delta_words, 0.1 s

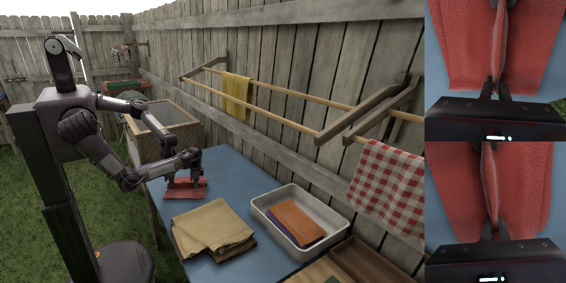R -101 791 1037, 0 100 0, 0 0 100, 12. L -238 792 1036, 1 100 1, 0 1 -100, 13. Base. Camera 811, 0 44 90, 100 1 0

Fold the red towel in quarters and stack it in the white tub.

R down 1 tipaway 0 close 4 L left 1 down 1 away 1 tipaway 0 close 4 B500500500
